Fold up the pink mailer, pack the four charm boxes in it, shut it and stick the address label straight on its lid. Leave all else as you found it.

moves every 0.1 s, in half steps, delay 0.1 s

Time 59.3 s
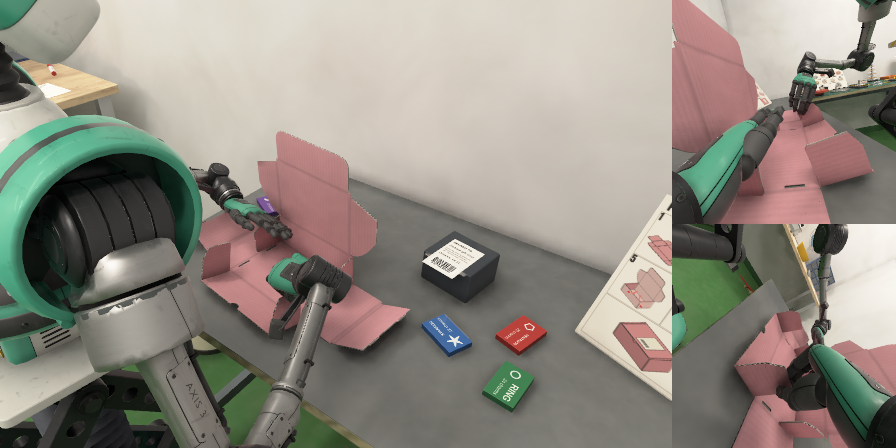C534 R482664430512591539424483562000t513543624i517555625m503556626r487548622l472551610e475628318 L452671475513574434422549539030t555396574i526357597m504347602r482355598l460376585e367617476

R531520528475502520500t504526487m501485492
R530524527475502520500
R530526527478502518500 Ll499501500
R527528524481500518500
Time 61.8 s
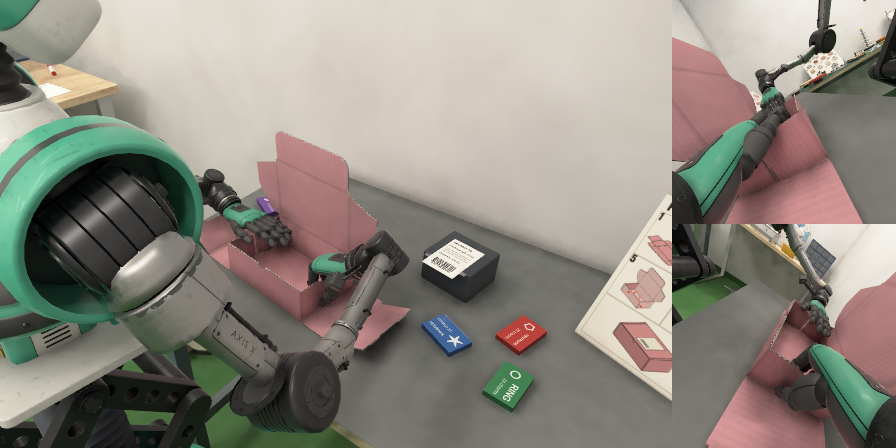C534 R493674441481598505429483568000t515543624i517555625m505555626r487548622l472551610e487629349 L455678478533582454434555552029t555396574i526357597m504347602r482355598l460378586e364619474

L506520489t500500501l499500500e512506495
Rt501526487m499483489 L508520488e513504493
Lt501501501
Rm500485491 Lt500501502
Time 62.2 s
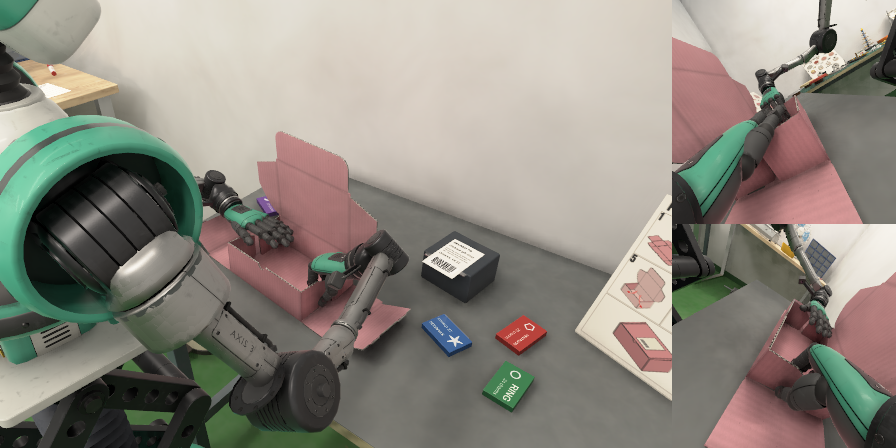C534 R492674441481598505429483568000t514542624i517554624m503554626r487548622l472551610e487629349 L457678477533582453435556551029t557396574i526357597m504347602r482355598l459377585e364620473

Rt502527487m502488493 Ll501500500
Rm503490494
hold
R503502503500500500500m502488493 L500520494
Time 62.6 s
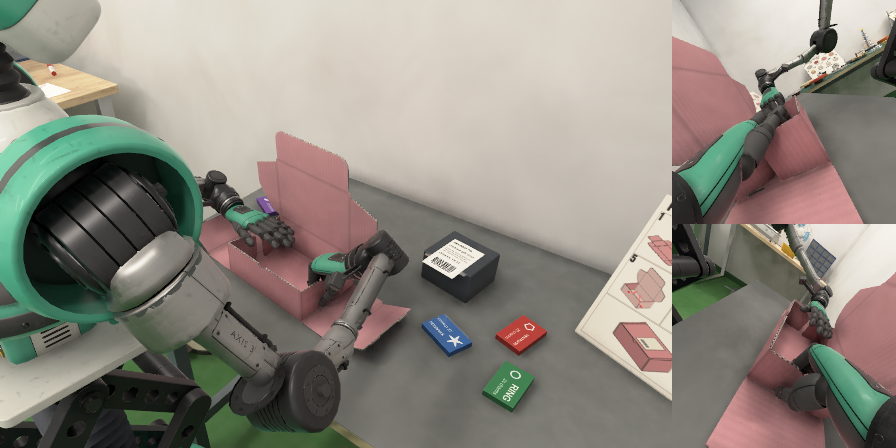C534 R493674441481598505429483568000t514542624i517554624m502555626r487548622l472551610e487629349 L457678477533582453434555551030t557397574i526357597m504347602r482355598l460377585e365620474

Lt499500501l500501501
hold
hold
R501502501500500500500m503489494 Ll500501502
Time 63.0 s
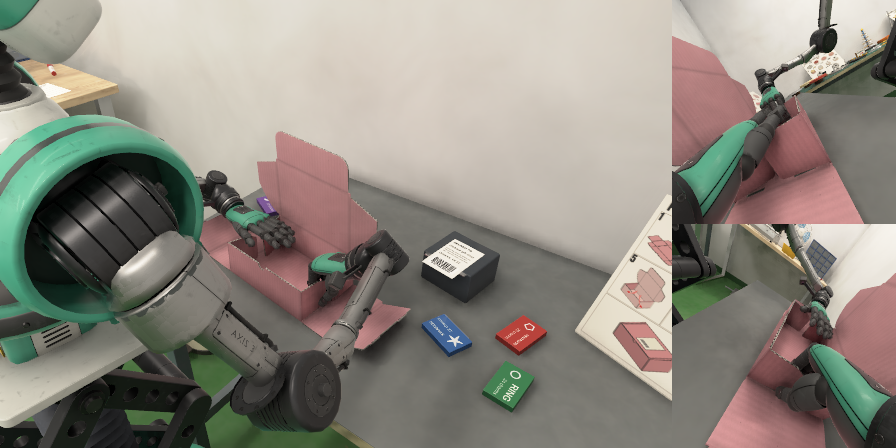C534 R493674441481598505429483568000t514542624i517554624m501555626r487548622l472551610e487629349 L457678477532582453434555551030t557396574i526357597m504347602r482355598l460377585e365620474

hold
Lt499501501
Rt501526488m502487493 Lt498500501l499501501
Rt501525488 Lt498500501l499500500
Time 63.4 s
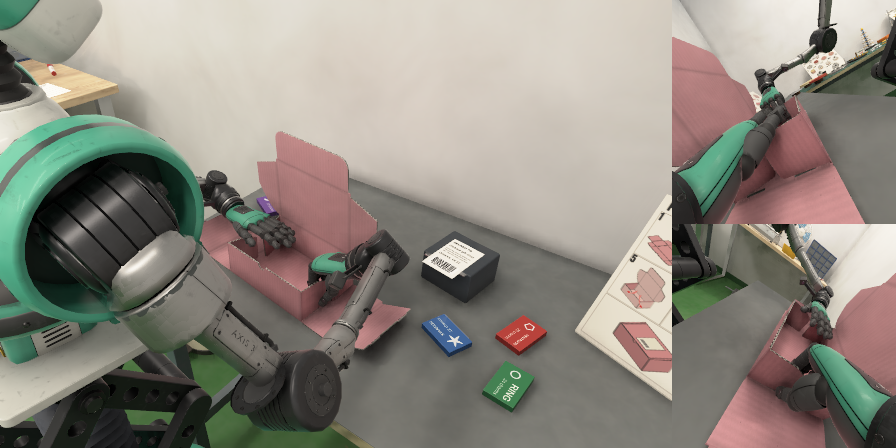C534 R493674441481598505429483568000t513542624i517554624m503555626r487548622l472551610e487629349 L457678477533582454434555552029t555396574i526357597m504347602r482355598l460377585e364620474

Rt500512496i502491497m501494497 Lt498500501
Rt501500500i500501500m500501500
Rt500499500r500501500l500501500 Ll499500500
R501502501t500499500i499501500m500502500r500502500l500502500 Lt501501501l500501500
Rt500498500i499502500r500503500l500503500 Lt502501501l500501501
Rt500497500i499503500m500503500r500504500l500504500
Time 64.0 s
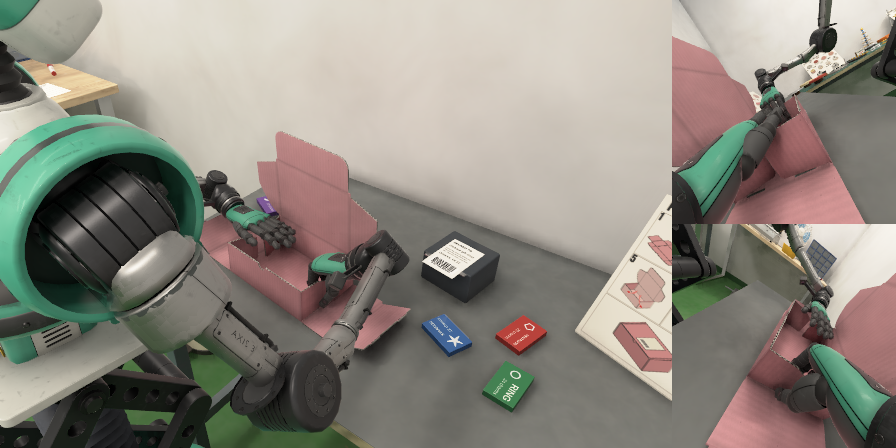C534 R493674441481598505429483568003t513539624i516556625m503557626r487550622l472553610e487629349 L457678477532582454434555552029t553396574i526357597m504347602r482355598l460376584e365620474

Rt501489500i500510500m500508500r500513500l500514500 Lt502501501l500502502
Rt501485500i502514500m500508499r500519501l500516500 Ll501503503
Rt501483500i502516501m500512500r500520500l501516500
Rt501483500i503518501m501515500r500518500l500519500 Ll501502502
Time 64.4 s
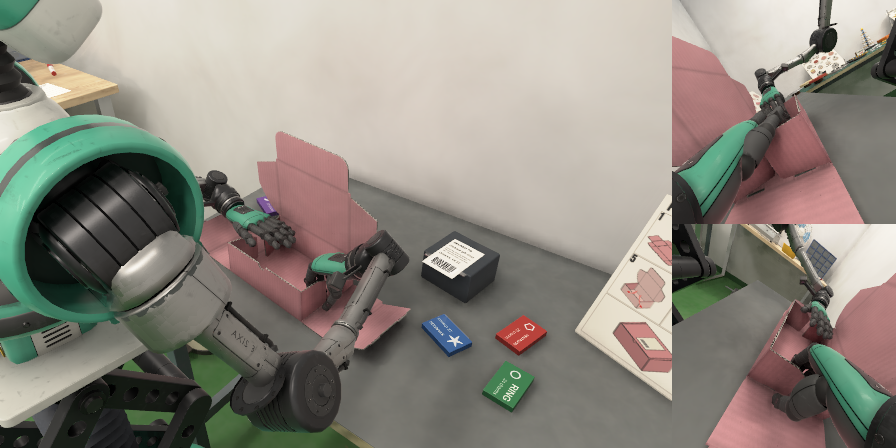C534 R493674441481598505429483568029t514525625i518571625m503567626r487569622l472569610e487629349 L457678476532582454434555552029t556396574i526357597m504347602r482355598l460378586e365620474

Rt500485500i503516500m501516500r501512500l500517500 Ll500502503
Rt500487500i502509500m501512500r500510500 Ll500502503
Rt500489500i501502500l500505499 Ll500501502
Rt500491500i501499500m500503500 Ll499500500
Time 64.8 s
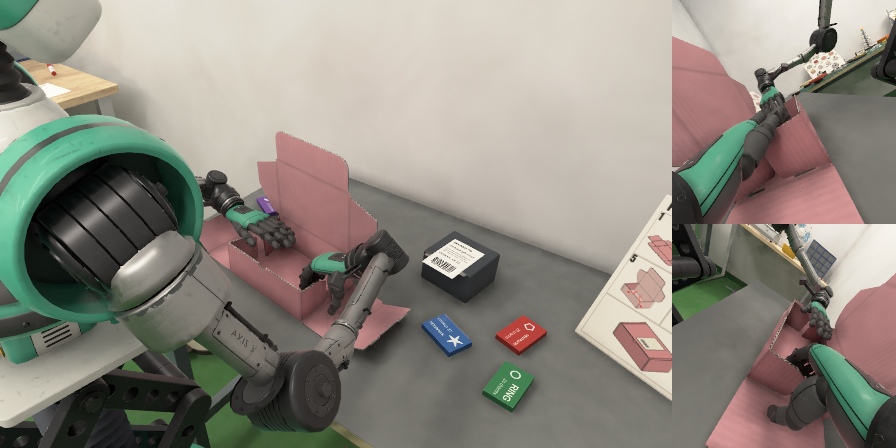C534 R492674441481598505429483568057t515512624i520585626m504583626r488583622l472586610e487629349 L457678477533582454434555552029t556396575i526357597m504347602r482355598l461379587e365620474

Rt501493499m500501499
Rt501494499
Ll500500499
hold
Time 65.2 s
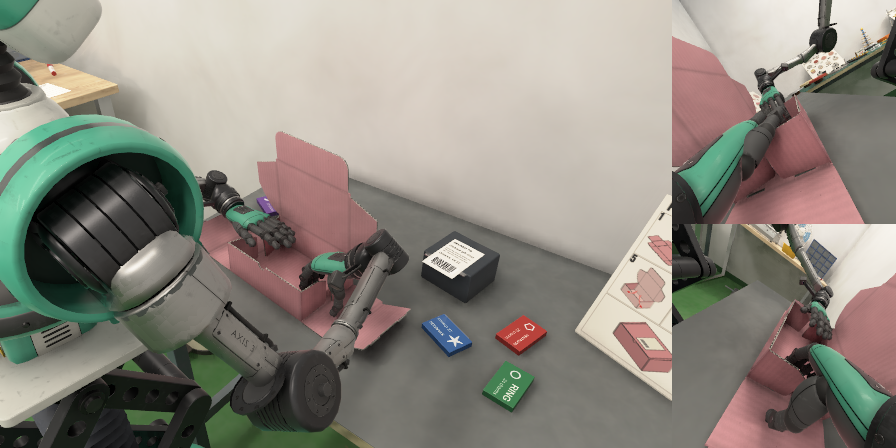C534 R493674441481598505429483568062t515507624i521584626m504584625r487584622l472587609e487629349 L457678477533582454434555552029t556396575i526357597m504347602r482355598l460378586e364620474

R503488503501502499500
R506462503506502497500t500498501 Ll500499500
R507432505507502496500t500502501 Ll500499500
R508410500507502493500t500504501 Ll500501502
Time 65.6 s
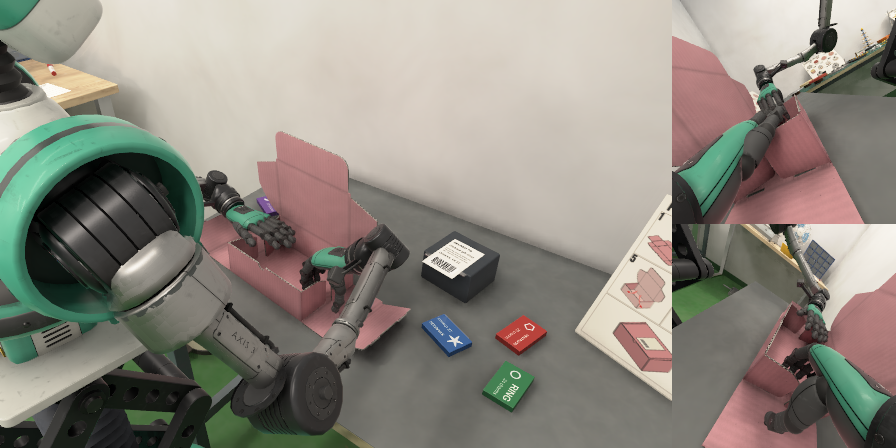C534 R493667441483598508429482568064t515505624i521584626m504585625r487584622l472587609e488628347 L457678476532582454434555552029t556396574i526357597m504347602r482355598l460376584e364620474

R523412487505500490500t500504500 Ll500501501
R546432468499500490500
R570460452495500491500
R581480441492500491500 Ll500502502
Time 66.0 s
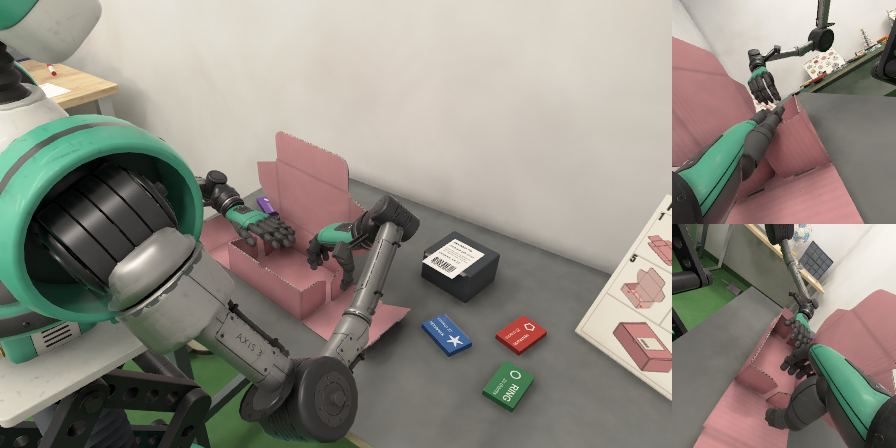C534 R500653436490599509428486568060t516509624i521584626m504585625r487585622l472587609e492625343 L457678477532582454434555552029t556396574i526357597m504347602r482355598l460376584e364620474

R583492437489500491500
R583496437489500491500
R584496438490500490500 Ll499502502
R584498438490500490500
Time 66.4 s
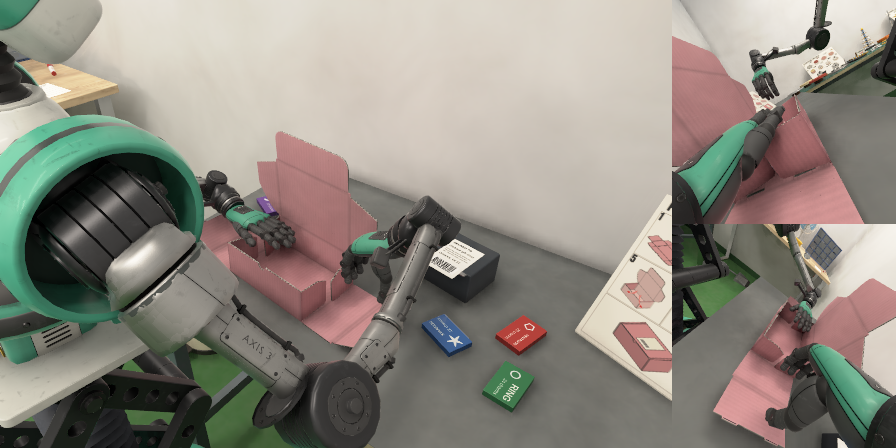C534 R518651421497600503428496569060t516509624i521584626m504585625r487585622l472587609e499618336 L457678476532582453434555552029t556396574i526357597m504347602r482355598l460378585e364620474

R579498444489500491500 Lt499500500
R568498450490500493500
R557498458493500493500 Ll500500501
R545498466495500494500
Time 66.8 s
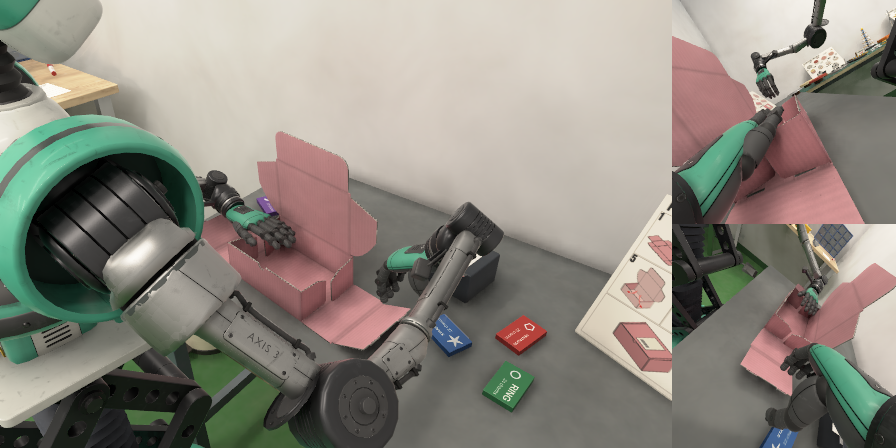C534 R531651411502600498428503569060t515509624i521584626m504585625r487585622l472587609e502614333 L457678477532582454434555552029t554395574i526357597m504347602r482355598l460378586e364620474

R529498478 Lt500501501
R514500492496498498500 Lt502501501l500502502
Lt502501501l501503503
R500502503499500499500
